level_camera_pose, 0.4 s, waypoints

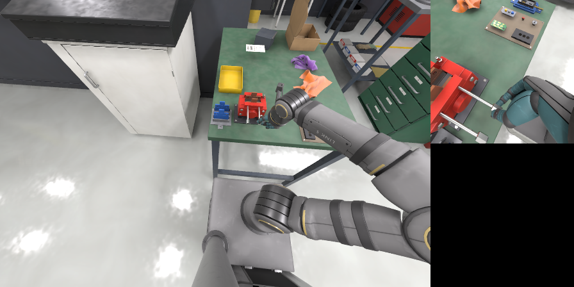R 185 469 358, -53 71 47, 77 63 -8, 1, tips 13 30 104, 14 49 105, 6 38 53. Base. Camera 563, 0 87 49, 100 0 0
R546617340447571547577563492001t500500500i500500500m500500500 B500500500

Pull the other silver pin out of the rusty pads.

R546617340447571547577563492006t500497499i499504499
